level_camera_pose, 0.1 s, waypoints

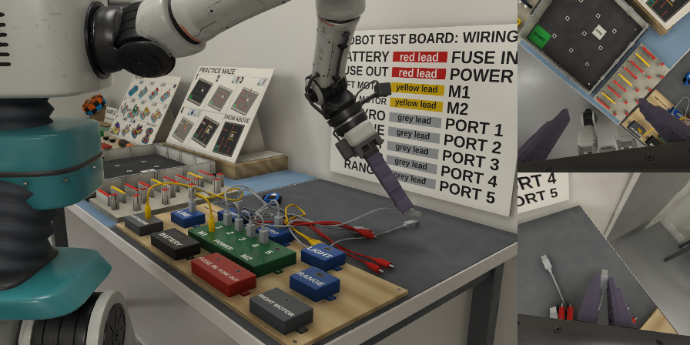R 262 272 829, 54 81 -21, -10 -18 -98, 13. L -353 33 1165, 0 100 0, 100 0 -4, 128. Base. Camera 364, 0 25 97, 100 0 0
R566568457554581479490482402013 L412508541500600500600500496128 B500500500

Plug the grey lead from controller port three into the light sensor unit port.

R562566453540587472499470405000
